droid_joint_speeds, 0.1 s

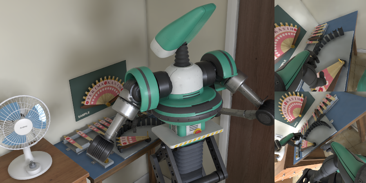R joints -55 24 5 134 80 -49 26, 180 -85 108, -17 96 -23, 85 2 -53, 96, tips 15 -12 123, 21 106 124, 4 106 125, -13 107 122, -28 104 102. L joints -8 44 -31 136 12 -67 29, 322 122 83, 0 2 -100, -92 39 1, 19, tips 17 -24 107, 17 -70 108, 6 -44 74, -10 -40 66, -22 -39 59. Torso joints 336. Base. Camera -1062 687 1015, 83 -36 -42, -42 -91 -6

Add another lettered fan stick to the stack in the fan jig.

[0.00, 0.01, 0.03, -0.02, 0.07, -0.02, -0.04, 0.00, 0.000, 0.000, 0.000, 0.000, 0.000, 0.000, 0.000, 0.000, 0.000, 0.000, 0.000, 0.000, 0.000, 0.000, 0.000, 0.03, -0.04, -0.04, 0.00, -0.04, -0.05, 0.00, 0.81, 0.000, 0.000, 0.000, 0.000, 0.000, 0.000, 0.000, 0.000, 0.000, 0.000, 0.000, 0.000, 0.000, 0.000, 0.000, 0.000, 0.001, -0.021, -0.10]
